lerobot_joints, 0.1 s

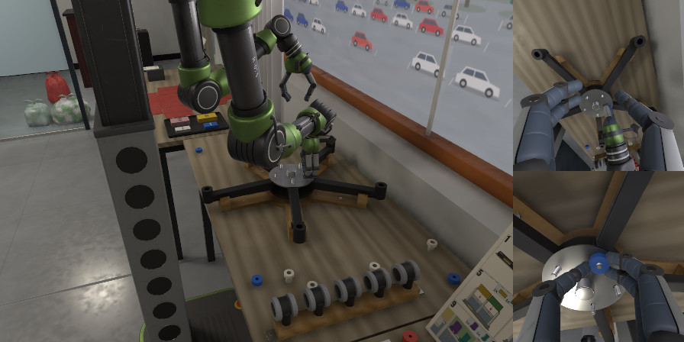R joints -40 7 79 31 -60 129, 407 115 95, -3 -2 -100, -13 -99 2, 17, tips 0 -18 144, 12 18 146, -12 15 145. L joints 21 -4 125 30 -92 138, 448 301 292, 0 0 -100, 86 -51 0, 47, tips 0 32 146, 12 -31 146, -12 -32 146. Torso joints 727. Base. Camera -81 -875 740, 26 82 -50, 95 -32 -3
{"right_j1.pos": -39.7, "right_j2.pos": 6.8, "right_j3.pos": 79.4, "right_j4.pos": 30.6, "right_j5.pos": -60.3, "right_j6.pos": 128.6, "right_grip.pos": 13, "right_thumb_x.pos": 0.0, "right_thumb_y.pos": -18.0, "right_thumb_z.pos": 143.9, "right_index_x.pos": 11.5, "right_index_y.pos": 17.6, "right_index_z.pos": 145.7, "right_middle_x.pos": -11.5, "right_middle_y.pos": 14.6, "right_middle_z.pos": 145.2, "left_j1.pos": 20.6, "left_j2.pos": -3.9, "left_j3.pos": 124.8, "left_j4.pos": 30.1, "left_j5.pos": -92.5, "left_j6.pos": 138.0, "left_grip.pos": 37, "left_thumb_x.pos": 0.0, "left_thumb_y.pos": 32.2, "left_thumb_z.pos": 145.7, "left_index_x.pos": 11.5, "left_index_y.pos": -31.2, "left_index_z.pos": 146.3, "left_middle_x.pos": -11.5, "left_middle_y.pos": -31.7, "left_middle_z.pos": 146.2, "t1.pos": 727.5, "forward.pos": 0.0, "left.pos": 0.0, "turn_left.pos": 0.0}

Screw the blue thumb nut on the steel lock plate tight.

{"right_j1.pos": -43.4, "right_j2.pos": 3.8, "right_j3.pos": 83.0, "right_j4.pos": 12.4, "right_j5.pos": -49.1, "right_j6.pos": 162.5, "right_grip.pos": 2, "right_thumb_x.pos": 0.0, "right_thumb_y.pos": 8.1, "right_thumb_z.pos": 130.8, "right_index_x.pos": 11.5, "right_index_y.pos": -4.3, "right_index_z.pos": 136.6, "right_middle_x.pos": -11.5, "right_middle_y.pos": -4.4, "right_middle_z.pos": 137.2, "left_j1.pos": 20.6, "left_j2.pos": -4.0, "left_j3.pos": 124.8, "left_j4.pos": 30.0, "left_j5.pos": -92.4, "left_j6.pos": 138.0, "left_grip.pos": 37, "left_thumb_x.pos": 0.0, "left_thumb_y.pos": 31.9, "left_thumb_z.pos": 145.7, "left_index_x.pos": 11.5, "left_index_y.pos": -31.3, "left_index_z.pos": 146.2, "left_middle_x.pos": -11.5, "left_middle_y.pos": -32.2, "left_middle_z.pos": 146.2, "t1.pos": 727.6, "forward.pos": 0.0, "left.pos": -0.2, "turn_left.pos": 0.0}
